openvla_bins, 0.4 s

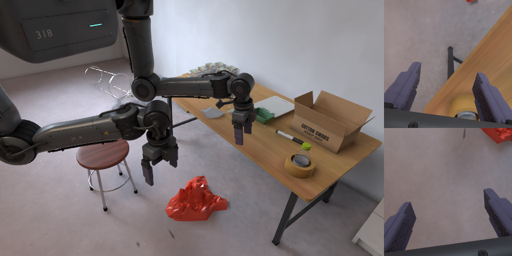R -96 139 754, -2 82 57, 65 -43 63, 94. L 200 31 913, 13 85 51, 55 -49 68, 72. Base. Camera 1155, 2 -82 -57

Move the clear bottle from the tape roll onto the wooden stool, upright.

128 128 128 128 128 128 255 203 125 106 110 122 81 195 128 128 128
